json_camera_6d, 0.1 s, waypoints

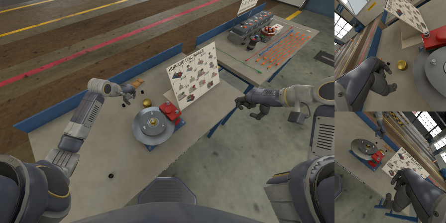R 309 4 523, 0 54 84, -71 -59 38, 16, tips 17 25 107, 17 69 108, 6 43 74, -10 40 66, -21 39 60. L -204 -65 750, 1 54 84, -41 77 -49, 18, tips 15 -24 124, 15 -70 125, 6 -44 74, -10 -40 66, -21 -39 60. Base. Head 0 57. Camera 756, 0 -54 -84
{"right": {"position": [0.309, 0.004, 0.523], "rotation": [-0.701, 0.604, -0.380, -0.713, -0.590, 0.378], "gripper": 0.016, "thumb": [0.017, 0.025, 0.107], "index": [0.017, 0.069, 0.108], "middle": [0.006, 0.043, 0.074], "ring": [-0.010, 0.040, 0.066], "little": [-0.021, 0.039, 0.060]}, "left": {"position": [-0.204, -0.065, 0.750], "rotation": [0.913, 0.340, -0.225, -0.408, 0.768, -0.493], "gripper": 0.018, "thumb": [0.015, -0.024, 0.124], "index": [0.015, -0.070, 0.125], "middle": [0.006, -0.044, 0.074], "ring": [-0.010, -0.040, 0.066], "little": [-0.021, -0.039, 0.060]}, "base": [0.000, 0.000, 0.000], "head": [0.002, 0.999]}

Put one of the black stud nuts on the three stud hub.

{"right": {"position": [0.309, 0.004, 0.523], "rotation": [-0.705, 0.599, -0.380, -0.710, -0.595, 0.377], "gripper": 0.017, "thumb": [0.017, 0.024, 0.107], "index": [0.017, 0.069, 0.108], "middle": [0.006, 0.044, 0.073], "ring": [-0.010, 0.040, 0.065], "little": [-0.022, 0.039, 0.059]}, "left": {"position": [-0.254, -0.089, 0.779], "rotation": [0.983, 0.151, -0.104, -0.183, 0.827, -0.532], "gripper": 0.018, "thumb": [0.015, -0.024, 0.124], "index": [0.015, -0.070, 0.125], "middle": [0.006, -0.044, 0.073], "ring": [-0.010, -0.040, 0.066], "little": [-0.022, -0.039, 0.059]}, "base": [0.000, 0.000, 0.000], "head": [-0.006, 0.992]}
